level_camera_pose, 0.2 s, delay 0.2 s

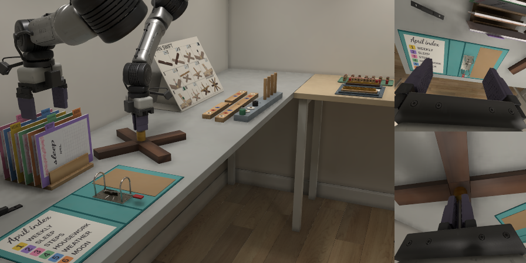R -194 444 1394, 0 100 0, 58 0 -81, 10. L -371 279 1034, 0 100 0, 44 0 90, 94. Base. Camera 518, -1 32 95, 100 2 0
R451611598500600500558500419010 L407570509500600500544500590094 B500500500

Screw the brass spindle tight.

R451611598500600500480500402000 L407570508
